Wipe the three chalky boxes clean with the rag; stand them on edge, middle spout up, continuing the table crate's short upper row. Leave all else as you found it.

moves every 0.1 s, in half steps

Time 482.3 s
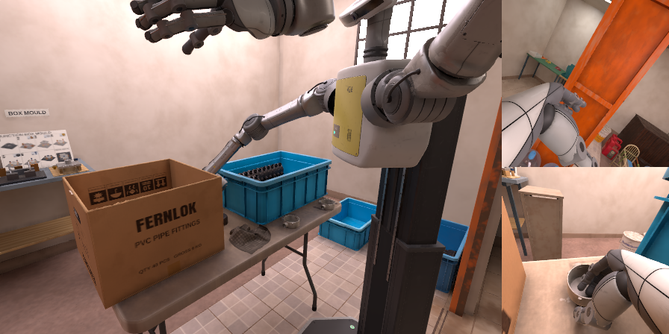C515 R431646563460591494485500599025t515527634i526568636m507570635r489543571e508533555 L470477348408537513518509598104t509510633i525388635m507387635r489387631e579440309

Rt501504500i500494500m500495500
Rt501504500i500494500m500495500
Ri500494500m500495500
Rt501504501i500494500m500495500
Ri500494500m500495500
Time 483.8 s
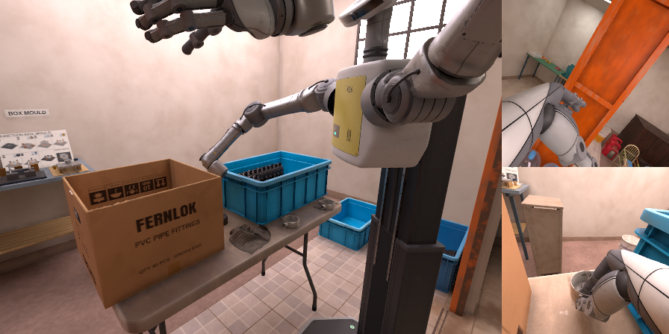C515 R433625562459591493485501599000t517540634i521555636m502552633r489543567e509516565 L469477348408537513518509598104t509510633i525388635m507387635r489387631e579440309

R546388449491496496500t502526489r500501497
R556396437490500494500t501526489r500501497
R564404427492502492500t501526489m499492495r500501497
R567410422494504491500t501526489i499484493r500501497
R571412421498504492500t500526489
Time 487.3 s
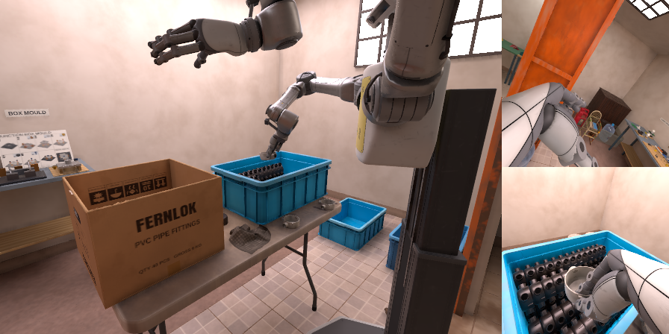C515 R527569560460591510524500597000t517540634i526552635m507555635r489547560e581481590 L459477403420537547554509584104t509510633i525388635m507387635r489387631e546440325

Rt498526489i497490496 B484501443
Rt498526489 B487501455
Rt498526489 B490501467
Rt498526489i497491496 B494500481
Rt498526489
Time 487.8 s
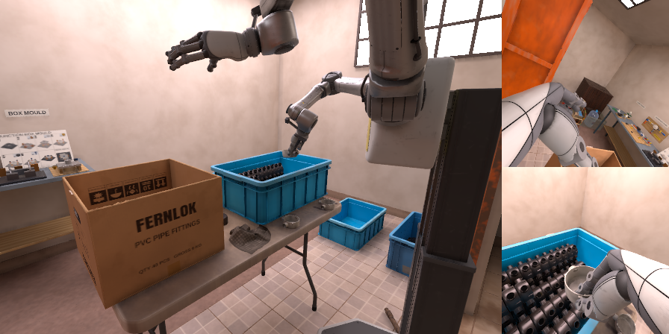C515 R553569569462591516538500592000t517539634i526552635m507555635r489547560e610481591 L462476425428537559566509575104t509510633i525388635m507387635r489387631e534440335

Rt498526489
Rt498527489i497493497
Rt498527488
Rt498527488
Rt498527488
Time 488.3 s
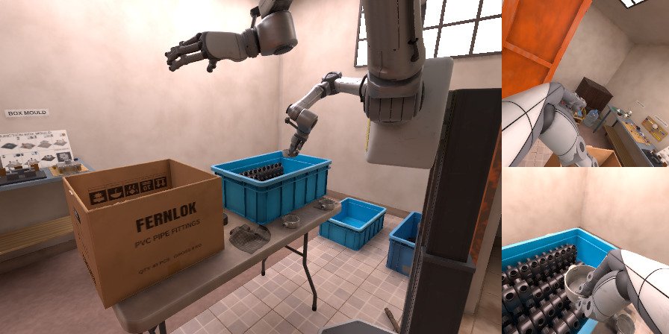C515 R552569569462591516538500592000t517539634i526551635m507554635r489547560e610481591 L461477425428537559566508575104t509510633i525388635m507387635r489387631e534440335

Rt498527489
Rt498527489
Rt498527489
Rt498528488
R502496498497506505500t498528488
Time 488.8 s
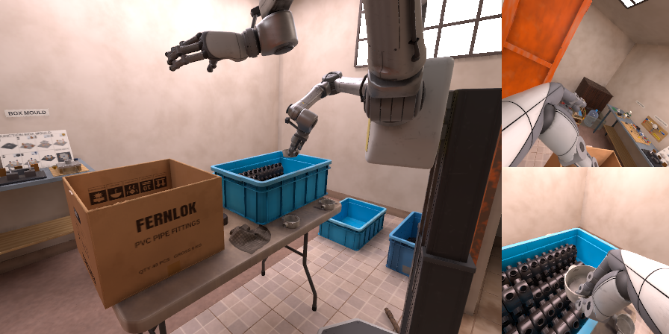C515 R552569569462591516538500592000t517539634i526551635m507554635r489547560e610481591 L461477425428537559566508575104t509510633i525388635m507387635r489387631e534440335

R501490496488518513500t498528488
R503486493478530521500t498528488
R504486489470542529500t498528488
R505488485464550532500t498528488
R507494478458554532500t497528488
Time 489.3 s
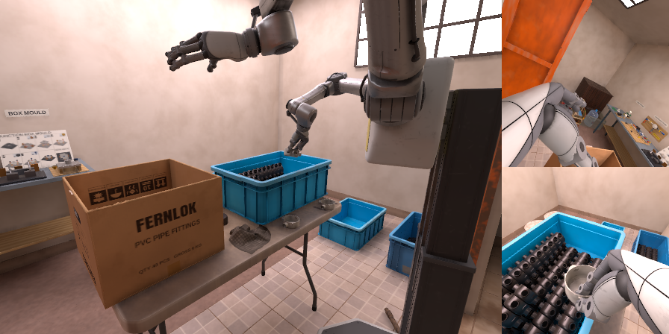C515 R552566566448584511562529573000t517539634i526551635m507554635r489547560e618483593 L461477424428537559566508575104t509510633i525388635m507387635r489387631e534440335

R512500469455558528500t497528488
R514508462452560525500t497528488e538514506
R515514458451558521500t497528488
R516518451450558515500t497528488
R517522445447558512500t497528488
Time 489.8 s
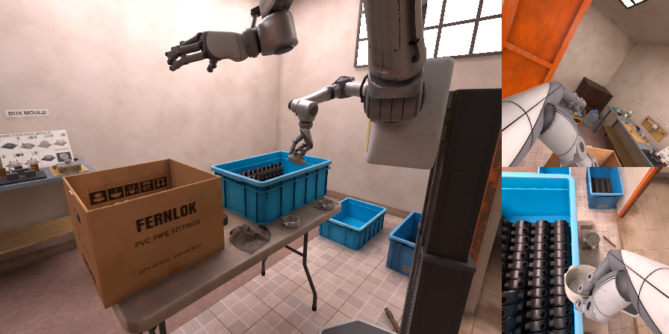C515 R554568556436576510577564510000t517539634i526551635m507554635r489547560e629487594 L461477424428537559566508575104t509510633i525388635m507387635r489387631e534440335

R520526440446558508500t497528488
R519528436445560502500t497528488
R518528433446558497500t497528488
R515528429446558496500t497528488e523536501
R513528430445558494500t497528488e522538499
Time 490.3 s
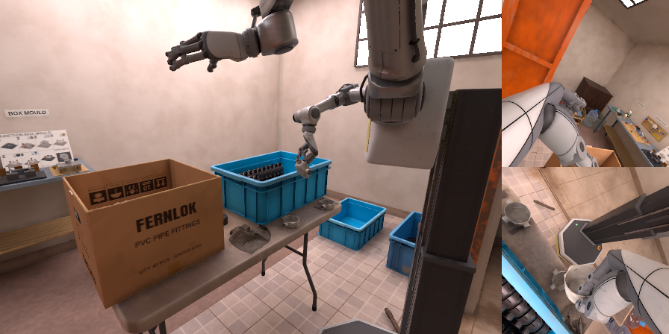C515 R559576539440580507560551438000t517539634i526551635m507554635r489547560e636497595 L461477425428537559566509575104t509510633i525388635m507387635r489387631e534440335

R513526430445556492500t497528488e524546497
R509526430446556489500t497528488e524552497
R508526433446558485500t497528488e521552495
R505524438447558483500t496528488e523556493
R499522441449558482500t496528488e525562491
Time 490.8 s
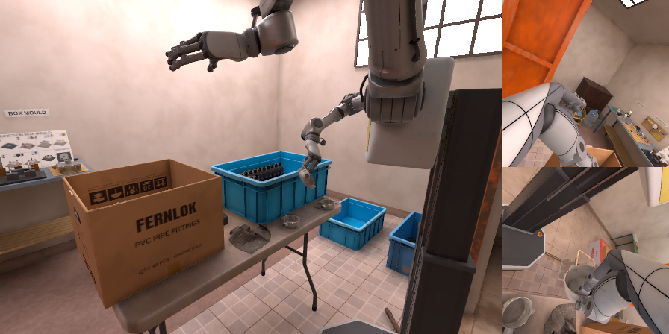C515 R561583520453588496517504402000t517539634i526551635m507554635r489547560e642510594 L461477425428537559566509575104t509510633i525388635m507387635r489387631e534440335

R496522446449558482500t496528488e526562488
R496524452449560482500t496528488
R493526459453560482500t496528488
R490528463453560480500t496528488
R487530470455562479500t496528488
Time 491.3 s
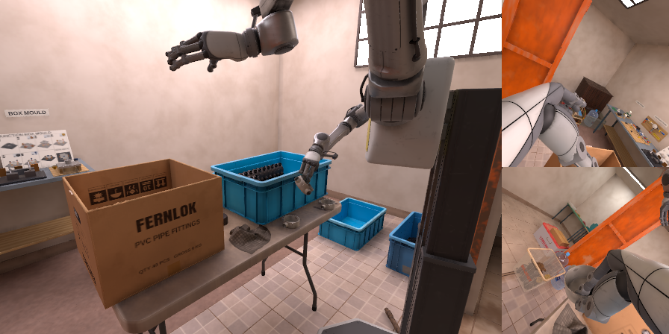C515 R559590508463590478459463417000t517539634i526551635m507554635r489547560e649526590 L461477425428537559566509575104t509510633i525388635m507387635r489387631e534440335

R489534478456564479500t496528488
R489536486458564478500t496528488
R490540494460564478500t496528488
R492544502463566479500t496528488
R495548507465568479500t496528488e546574447
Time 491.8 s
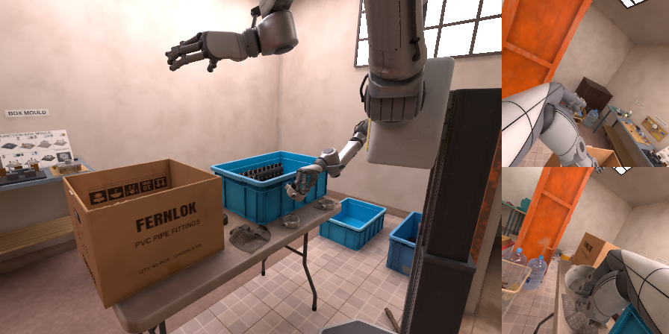C515 R555601505466587464414455474000t517539634i526551635m507554635r489547560e659545581 L461477425428537559566508575104t509510633i525388635m507387635r489387631e534440335

R499552515467570479500t496528488e541568446
R503554524469570480500t496528488i498494497e541566442
R507556531473572479500t495528488e540562438
R514558536475574479500t495528488e537560435
R522558542479574480500t495528488e534558431
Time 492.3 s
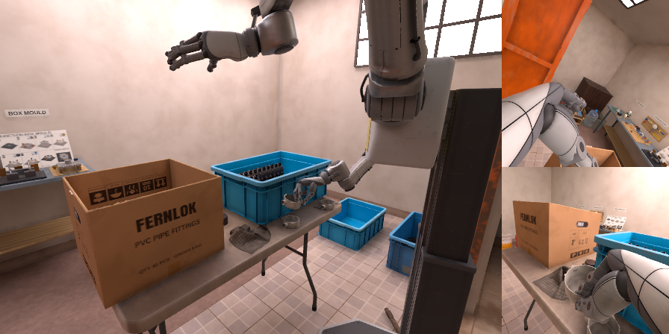C515 R556616513459584464414477545000t517539634i526551635m507554635r489547560e670561565 L461477424428537559566509575104t509510633i525388635m507387635r489387631e534440335

R527556547484576481500t495528488e531556428
R534552554486576483500t495528488e526552425
R541550558488578482500t495528488e524550423
R548546561492578481500t495528488e517550420
R555538564496578482500t495528488e509546420
